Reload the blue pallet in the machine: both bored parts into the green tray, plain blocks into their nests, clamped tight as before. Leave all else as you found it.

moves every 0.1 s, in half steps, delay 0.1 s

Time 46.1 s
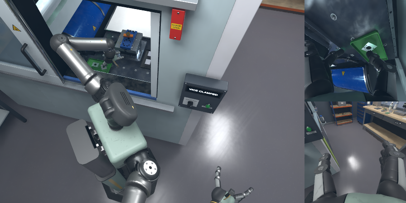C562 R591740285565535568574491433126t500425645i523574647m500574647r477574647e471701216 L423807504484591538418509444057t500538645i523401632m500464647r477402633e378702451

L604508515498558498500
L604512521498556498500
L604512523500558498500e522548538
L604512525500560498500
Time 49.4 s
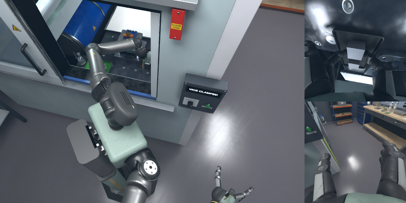C562 R591740285565535568574491434126t500425645i523574647m500574647r477574647e470701216 L491825519518592534403510524036t500528645i523401633m500474647r477402633e408746477

Lt500468486i500505504m500545476r500504503
L498496498i500506505r500506505
L498476498t500470487i500506505m500543477r500506505
L498452500t500471488i500506505m500542478r500506505
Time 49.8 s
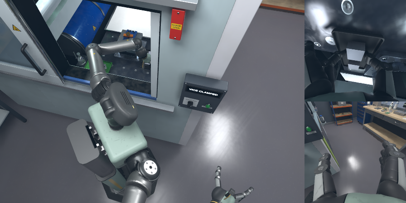C562 R592740285565535568574491434126t500425645i523574647m500574647r477574647e471701216 L490825519518592534403510524033t500526644i523404635m500476646r477404635e408746477

L494426502t500472488i500507504m500541479r500506504
L490412502t500472489i500507504
L486422506i500505503m500540480r500503502
L480442508t500473489i500507504r500505503
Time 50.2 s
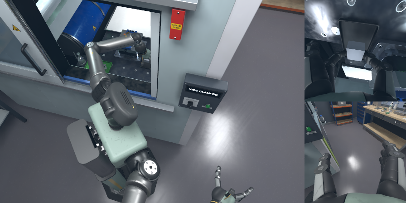C562 R591740285565535568574491434126t500425645i523574647m500574647r477574647e470701216 L490812519518592534404510524033t500526644i523411640m500476646r477410639e407743477

L478454510500498502500
L480456512i500506503e492482500
L480462510i500504502r500503501e488478498
L478472508i500504502r500502501
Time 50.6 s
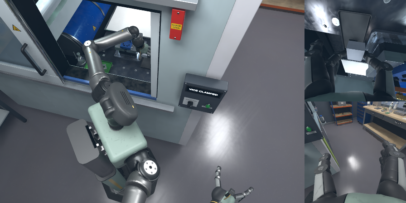C562 R592740285565535568574491433126t500425645i523574647m500574647r477574647e471701216 L486801522518592534403510523033t500526644i523418643m500476646r477415642e405739477

L478478508r500503501
L482482508r500504502
L492490504
Li500501500r500504501
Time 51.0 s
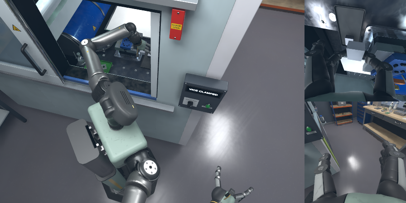C562 R591740285565535568574491434126t500425645i523574647m500574647r477574647e471700216 L481796524517592534403510523033t500526644i523421645m500476646r477418643e402735476

hold
hold
hold
Re500490504 L488480502502502494500
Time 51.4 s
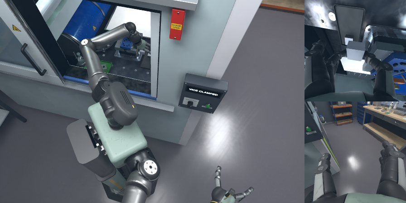C562 R592740285565535568574491434126t500425645i523574647m500574647r477574647e471700216 L481796524517592534403510523033t500526644i523422645m500476646r477422645e402735476

L476462506504502488500
L464450512506500484500
L458448516504500482500
L448458524
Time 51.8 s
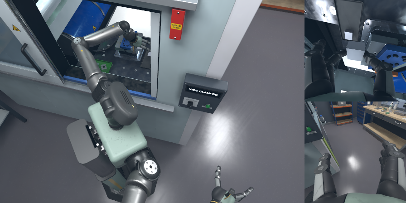C562 R591740285565535568574491434126t500425645i523574647m500574647r477574647e471699216 L476788527526589537404517524033t500526644i523422645m500476646r477422644e393727471

L440472532500500500500
L436488536500500506500
L432496538498500510500
L430498538498500512500
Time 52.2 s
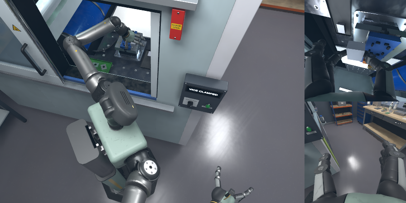C562 R591740285565535568574491434126t500425645i523574647m500574647r477574647e471699216 L461783535525590536404516524033t500526644i523422645m500476646r477422644e385718464

L434500536498500512500
L450510526498500510500
L472518514498498506500
L490514504
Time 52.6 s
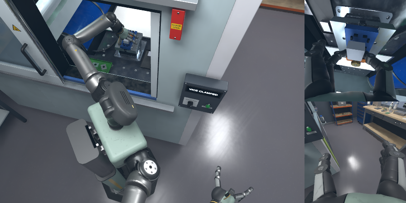C562 R591740285565535568574491434126t500425645i523574647m500574647r477574647e471699216 L450786541518592535403510524033t500526644i523422645m500476646r477422644e386717464

L496504500502500502500
hold
hold
hold
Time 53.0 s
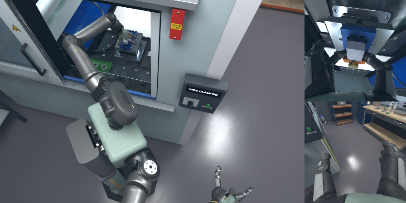C562 R591740285565535568574491434126t500425645i523574647m500574647r477574647e471699216 L450787541518592535403509524033t500526644i523422645m500476646r477422644e386717464

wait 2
L500500498
L500502498498500500500
L500504498
L500504498
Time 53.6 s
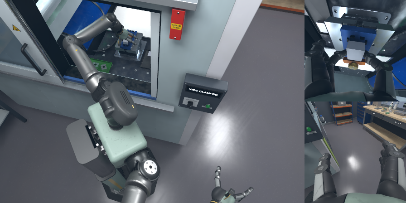C562 R591740285565535568574491434126t500425645i523574647m500574647r477574647e471699216 L450788541518592534403510524033t500526644i523422645m500476646r477422644e386717464

L500506498
L500506498
L500506498
L500508498500500498500
